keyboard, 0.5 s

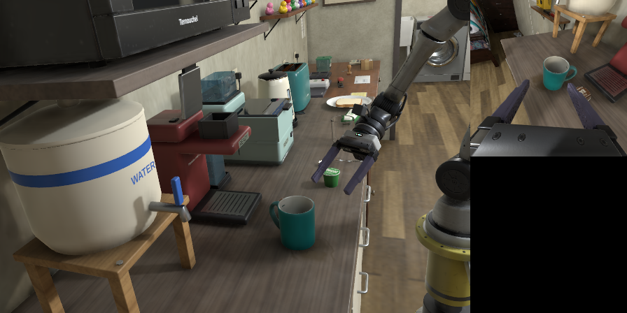R 172 408 763, -67 52 -53, -62 1 79, 80. Camera 525, -4 39 92, 99 11 0

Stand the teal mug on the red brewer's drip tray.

> a8 f1 s23 i1 e20 l4
